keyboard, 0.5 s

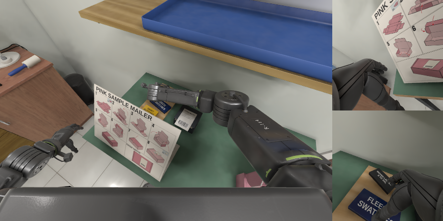R -28 576 485, -23 95 22, 68 -1 73, 78, tips 13 -6 104, 18 85 106, 4 85 106, -10 85 102, -23 84 88. L -380 532 205, -2 99 17, 8 17 -98, 81, tips 13 11 103, 18 -89 104, 3 -90 105, -10 -90 102, -23 -86 87. Base. Head 0 56. Camera 1438, 0 83 56, 100 0 0

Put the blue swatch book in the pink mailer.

R> x1
